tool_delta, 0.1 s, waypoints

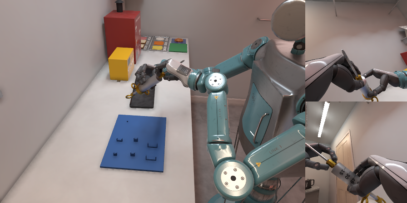R -16 426 792, -7 26 -96, -76 -64 -12, 29, tips 14 22 124, 21 66 125, 4 67 125. L 43 366 754, -49 58 65, 70 71 -10, 14, tips 15 -29 124, 21 -60 125, 4 -57 125. Base. Camera 728, 1 54 84, 100 -1 0

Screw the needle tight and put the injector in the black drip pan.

R501501499500500500486t504524493i499486496m501493497 L500500499495500514498t500499500i500504500m500498500 B500500500
